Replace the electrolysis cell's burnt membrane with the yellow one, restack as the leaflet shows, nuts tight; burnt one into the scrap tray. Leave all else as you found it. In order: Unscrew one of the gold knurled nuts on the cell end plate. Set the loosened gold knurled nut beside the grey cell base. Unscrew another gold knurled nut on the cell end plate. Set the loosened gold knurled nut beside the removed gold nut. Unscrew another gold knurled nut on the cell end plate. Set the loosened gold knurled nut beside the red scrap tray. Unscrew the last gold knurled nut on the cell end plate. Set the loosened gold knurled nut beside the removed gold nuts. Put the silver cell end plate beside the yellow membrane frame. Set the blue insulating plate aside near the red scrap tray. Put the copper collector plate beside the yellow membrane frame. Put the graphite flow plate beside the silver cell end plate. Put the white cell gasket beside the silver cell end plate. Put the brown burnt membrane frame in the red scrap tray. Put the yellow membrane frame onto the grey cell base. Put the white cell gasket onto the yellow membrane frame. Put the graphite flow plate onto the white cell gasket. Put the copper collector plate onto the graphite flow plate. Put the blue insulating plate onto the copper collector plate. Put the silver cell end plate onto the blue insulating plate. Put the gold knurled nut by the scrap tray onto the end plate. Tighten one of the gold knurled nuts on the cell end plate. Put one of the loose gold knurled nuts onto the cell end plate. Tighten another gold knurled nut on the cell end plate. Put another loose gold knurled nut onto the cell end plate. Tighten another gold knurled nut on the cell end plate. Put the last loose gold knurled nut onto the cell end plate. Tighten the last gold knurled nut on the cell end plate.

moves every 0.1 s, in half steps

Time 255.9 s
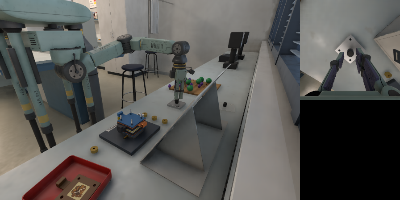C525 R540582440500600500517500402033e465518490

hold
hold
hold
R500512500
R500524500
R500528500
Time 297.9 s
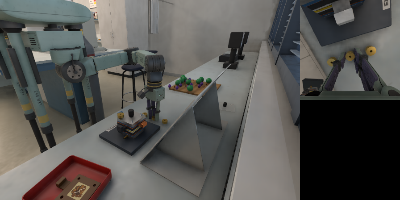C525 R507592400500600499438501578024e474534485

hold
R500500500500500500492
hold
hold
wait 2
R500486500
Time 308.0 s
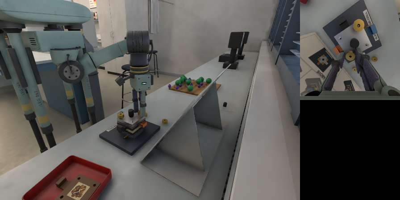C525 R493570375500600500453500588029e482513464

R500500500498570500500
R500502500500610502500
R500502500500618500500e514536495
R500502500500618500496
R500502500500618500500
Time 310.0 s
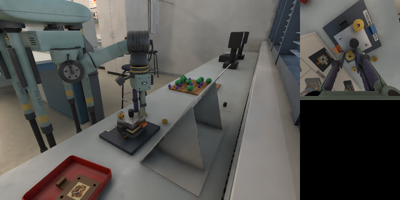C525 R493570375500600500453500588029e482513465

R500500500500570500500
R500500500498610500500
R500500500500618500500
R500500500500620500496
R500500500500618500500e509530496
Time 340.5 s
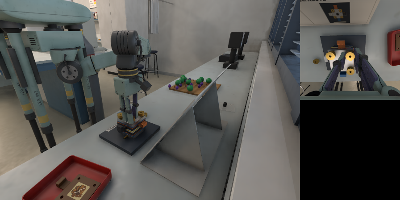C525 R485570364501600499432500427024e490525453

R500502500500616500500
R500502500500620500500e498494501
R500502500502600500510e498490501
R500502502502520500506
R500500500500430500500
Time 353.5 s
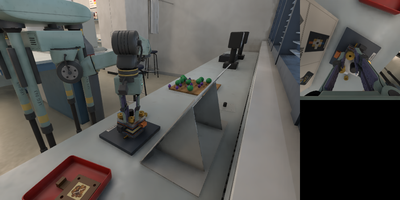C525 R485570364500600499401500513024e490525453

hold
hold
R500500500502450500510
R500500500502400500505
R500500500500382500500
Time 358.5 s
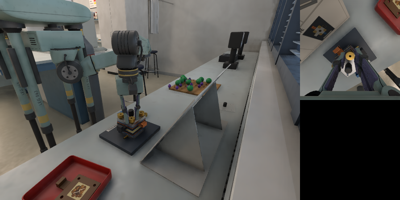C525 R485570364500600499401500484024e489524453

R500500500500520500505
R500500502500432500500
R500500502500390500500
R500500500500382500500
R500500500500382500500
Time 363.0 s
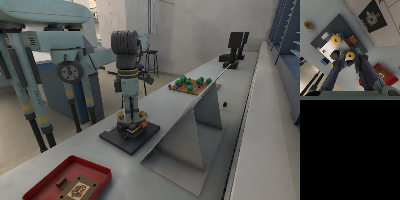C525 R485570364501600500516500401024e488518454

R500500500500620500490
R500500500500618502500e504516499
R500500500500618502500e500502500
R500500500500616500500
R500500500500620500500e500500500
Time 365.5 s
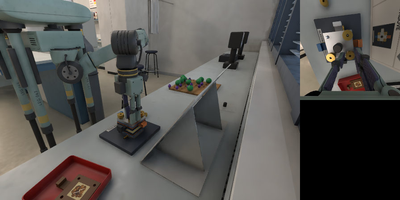C525 R485570364501600500571500429027e485512454

R500502500500610500500
R500502500500620500500
R500502500500620500500e515548497
R500502500500620500500
R500502500500618500490e507524497
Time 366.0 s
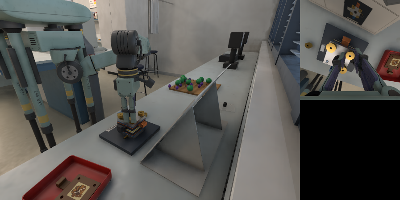C525 R485570364501600500471500404024e489523453

R500502500500618500500e500502500
R500502500500620500500
R500500500500474500500e500500500
hold
R500500500500456500500
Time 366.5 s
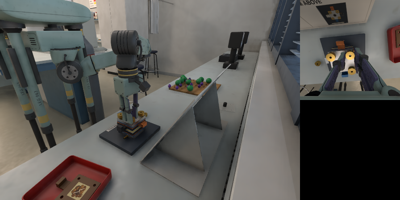C525 R485570364501600500439500421024e489524453

hold
hold
R500500500500524500500
R502500500500546500500
R502500500500536500500
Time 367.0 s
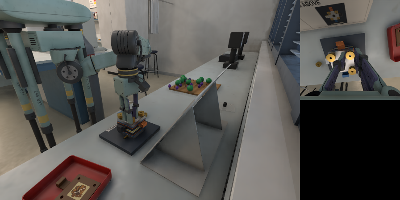C525 R485570364500600500429500429024e490525453

hold
R500500500
hold
R500500500500502500510
R500500500500502500507
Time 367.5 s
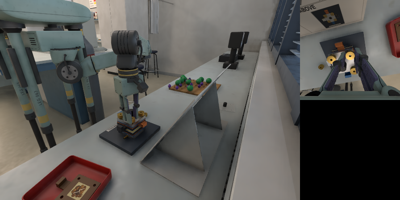C525 R485570364500600500425500434025e490525453

hold
hold
hold
R500488500
R500476500e493470503
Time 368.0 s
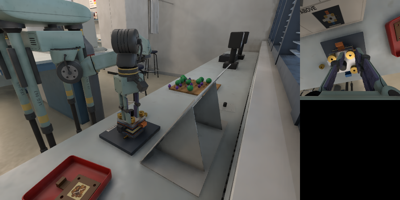C525 R485569364500600500425500434031e490525453

R501464502e486452507
R502460511e485460511
R506474534500502500500
R514490563500504500503
R522498589500506500500e465506586
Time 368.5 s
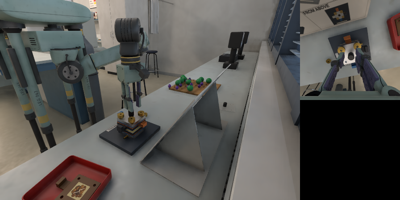C525 R487562374501600499423500436033e485519460

R526502607500508500503e447494603
R525516613500508500500e441508603
R524532615500506500500
R524556600502506500500
R521574585502506500500
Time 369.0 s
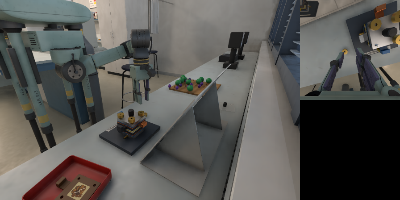C525 R494571403501600499419500441034e470525487

R511582556
R504576526
R502558509
R501532502
R500512500
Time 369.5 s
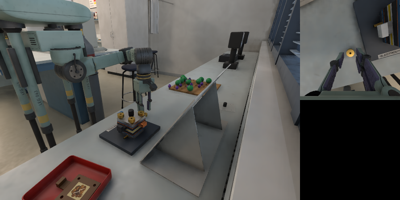C525 R495586409501600499419500442034e465535494

R500504500
R500502500
hold
hold
R500510500
R500520500
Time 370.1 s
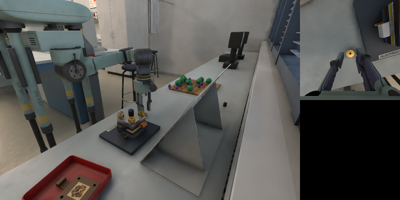C525 R495588409501600499419500442034e465536494

R500526500
R500522500
R500514500
hold
hold
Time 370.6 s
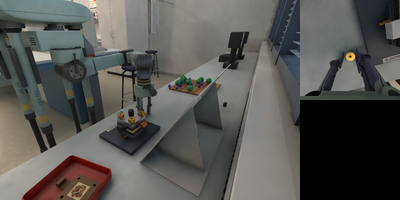C525 R495592409501600499419500441034e465538494

R500498500500502500483
hold
R500500500
hold
hold
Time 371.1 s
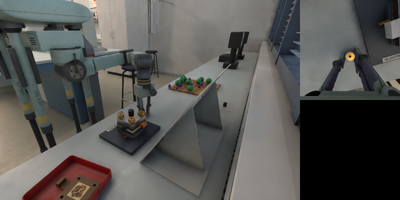C525 R495592409501600499418500442024e465538494

hold
hold
hold
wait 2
R500488500
R499470498
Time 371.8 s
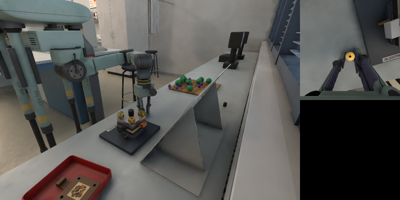C525 R495591409501600499418500442024e465537494

R494436488
R486406474500502500500
R471396442500506500500
R457406414501510502500
R449434404501510502500
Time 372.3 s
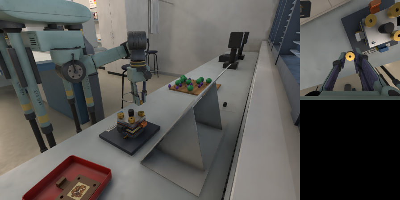C525 R489568397501600500416501446024e472523484

R451468410500510502500
R469492441
R486502472498502500500e516502475
R496512491
R499518498
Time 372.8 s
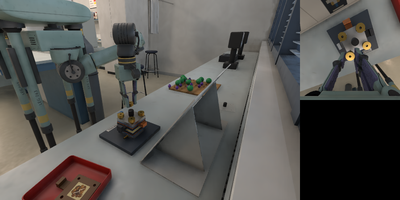C525 R482565383501600499414500450024e479519473

R500514500
R500506500
R500502500
hold
hold
hold
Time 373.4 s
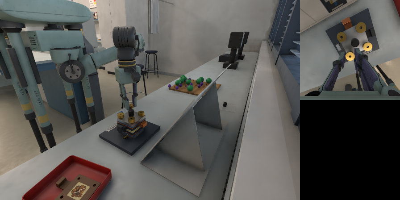C525 R482567383501600499414500450024e480520473

R500504500
R500508500
R500510500
R500510500
R500510500
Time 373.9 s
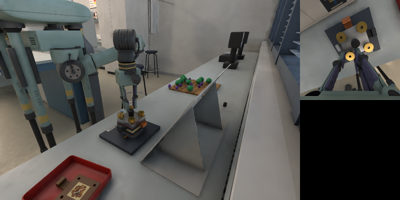C525 R482569383501600499414500450024e480521473

R500510500
hold
hold
R500502500500548500500
R500502500500596500500e505516497
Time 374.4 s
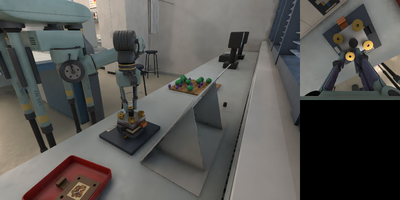C525 R482570383500600499404500472024e480523473

R500502500500612500500e503508497
R502502500500612500500e503508497
R502502500500610500500e500502498
R500502498500614500500e502504499
R500502498500614500500e500496498
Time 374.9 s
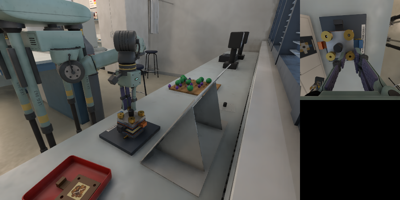C525 R482570383499600499429500570024e481524473

R500502500500612500500
R500502500500610500500e500498498
R500502500500612500500e500498498
R500502500500612500500e498492500
R500502500500612500500e500500498
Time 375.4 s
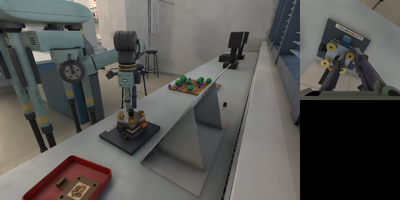C525 R481570383499600500526500597024e481524472

R500502500500612500500e498492501
R500502500500612500500e502504499
R500502500498614500500
R500502500500596500510
R500502498500514500506
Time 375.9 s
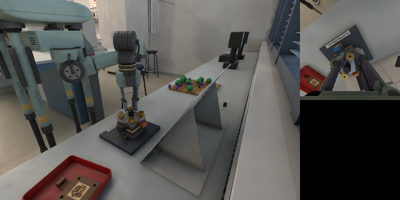C525 R481570383500600501592500538028e483528471

R500502498500430500500e490470506
R500498500500392500500
R500498500500386500500
R502500500500382500500
R500500500500382500500e478448507
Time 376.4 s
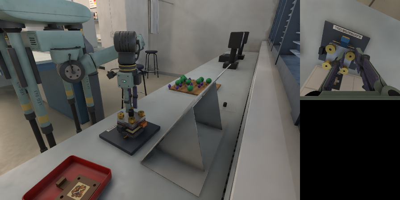C525 R481571383499600501516499599030e479518473

R500498500498384500500
R506498499498382500500e489482504
R502500500500386500500e501506502
R502500499500384500500e500500500
R500500498500384500500e502504500
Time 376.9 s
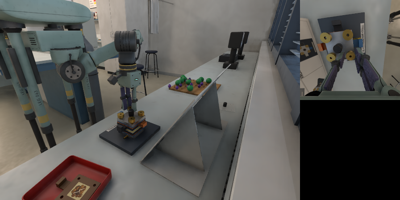C525 R482570383500600500418500558030e476512473

R500500500500384500500e500500502
R500500502500386500500e500504502
R500500502500386500500e500502502
R500500500500384500500e500502500
R500500500500396500491
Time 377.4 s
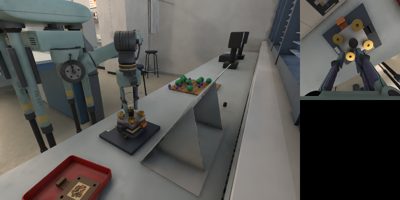C525 R482570383500600499411500455030e476512474

R500500500500482500500
R500498500500570500500
R500500500500608500500
R500500500500618500500
R502500500500618500500
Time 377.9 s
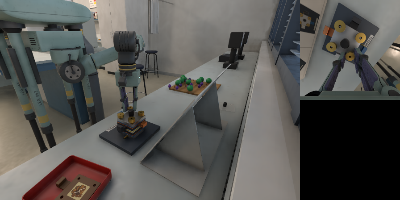C525 R482570383500600500403500524024e479520473

R502500500500618500500e511528496
R502500500500616500500e504510499
R502500500500616500500e500498498
R502500500500614500500e502504499
R502500500498618500500e498496500
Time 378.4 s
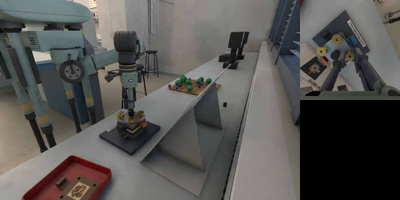C525 R481570383499600500477500597024e481524472

R502500500498618500500e498496500
R502500499500616498500e500496498
R502500499500614498500e503502497
R502500499498616500500e498494500
R500500498498616500500e500500502
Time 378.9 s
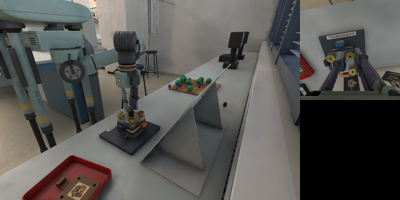C525 R481571383499600501577500564024e481523472

R500500498498608500500
R500500498500568500500
hold
R500500498498504500500
hold
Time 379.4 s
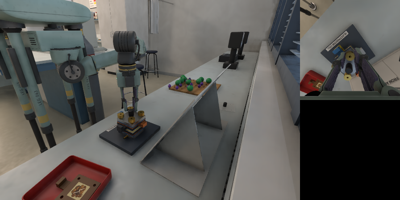C525 R481571383500600501596500527024e482527471

hold
R500500498500450500510
R500500498500400500505e484454507
R500500500500382500500
R500498500500384500500
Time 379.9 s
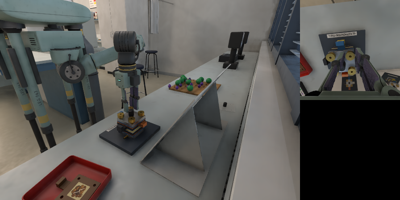C525 R481571383499600501556500583030e479519472

R500498500500384500500
R500500500500384500500e486470505
R502500500500384500500e493486504
R502500499498384500500e497498503
R500500500500382500500e495494503
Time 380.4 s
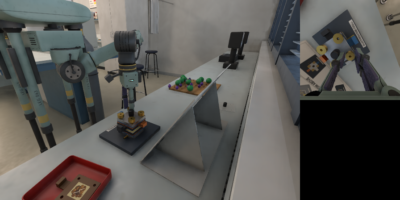C525 R481570383499600500452500588029e476512473

R502500500500384500500e500502502
R502500500500384500500e498496501
R500500500500384500500e502504500
R500500500500382500500e502506500
R500500500500382500500e500500500
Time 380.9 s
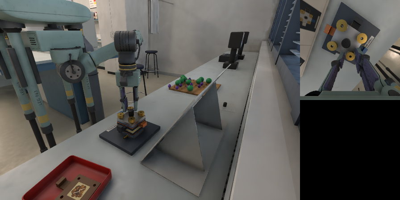C525 R482570383500600499400500497030e476513474

R500500502500382500500e500504500
R500500502500398500492e500502500
R500500500500484500500
R500500500500570500500
R500500500500610500500
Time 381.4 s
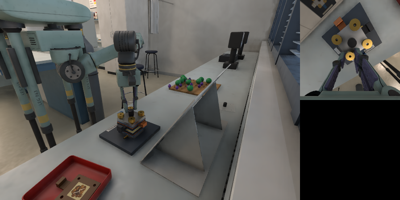C525 R482570383500600499402500479025e478516474

R500500500500616500500
R500500500500618500500
R500500500500618500496e507518496
R500500500500618500500e502504499
R500500500500618500500e498492500
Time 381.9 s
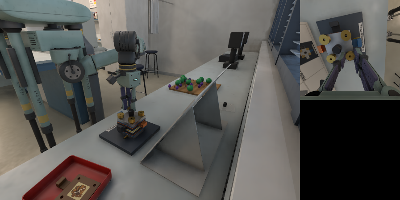C525 R482570383499600500438500578024e481524472

R500500500500616500500e500500498
R500500500500618500500e500498500
R500500500500614500500e502502499
R500500500500618500500e500496500
R500500500500618500500e500500500
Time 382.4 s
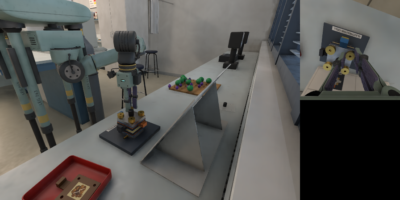C525 R481570383499600501542500591024e481524472

R500500500500618500500e498494501
R500500500500618500500e503506497
R500500500498600500510
R500500500500518500505
R500500500500430500500
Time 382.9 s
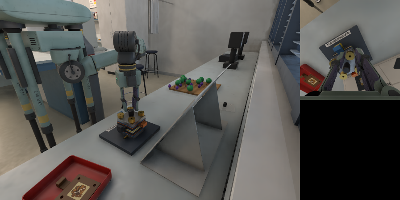C525 R481570383500600501586500551029e482526472

R500500500500390500500
R500500500500382500500e480448508
R500500498500384500500
R500500498500384500500
R500500500498384500500e491482504
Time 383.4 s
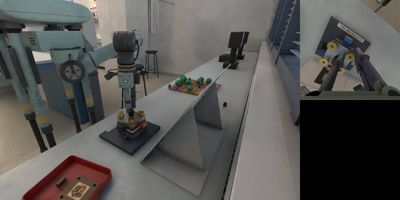C525 R481570383500600500494500600029e477513473

R506498499498384500500e493490504
R502500500500384502500e500502502
R502500500500382500500e500500502
R500500500500382500500e500500502
R500500500500384500500e500502500
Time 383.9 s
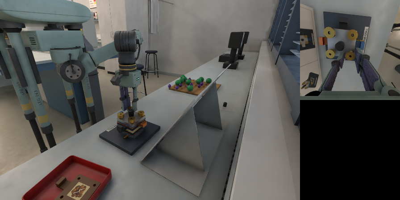C525 R482570383500600499408500539029e476512474

R500500500500384500500e498498501
R500500500500384500500e502506500
R500498502500384500500e500500500
R500500500500398500492e504510499
R500500500500482500500
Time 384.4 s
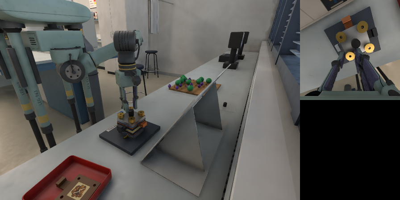C525 R482570383500600499415500447027e476513474

R500500500500568500500
R500500500500610500500
R500500500500618500500
R500500500500618500496e512528494
R500500500500616500500e507516496
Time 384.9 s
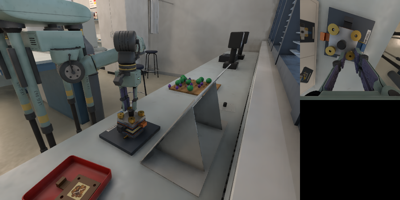C525 R482570383500600499411500545024e481523473

R500500500500616500500e500498498
R500500500500616500500e500500498
R500500500500616500500e498494500
R500500500500618500500e500498498
R500500500500614500500e500496500
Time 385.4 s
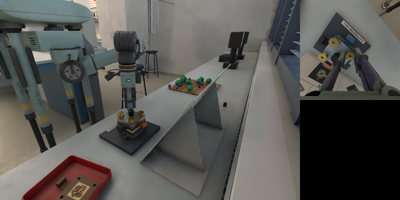C525 R482570383499600500499500600024e481524472

R500500500500616500500e502504499
R500500500500618500500e500498500
R500500500500616500500e500498500
R500500500500616500500
R500500500500606500500
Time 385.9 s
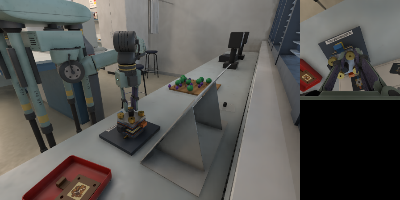C525 R481570383500600501589500546024e482525472

R500500500500568500500
hold
hold
hold
R500500500500452500510
